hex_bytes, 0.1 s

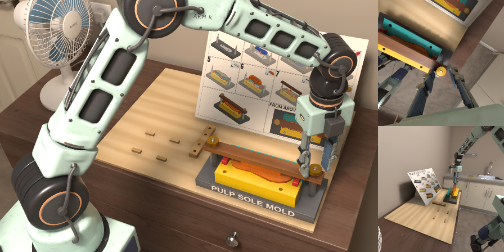R 222 757 694, 0 100 0, 96 0 29, 41. Base. Camera 896, -5 67 74, 100 8 0

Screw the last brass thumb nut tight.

8008008007FF7FD595B37800800800
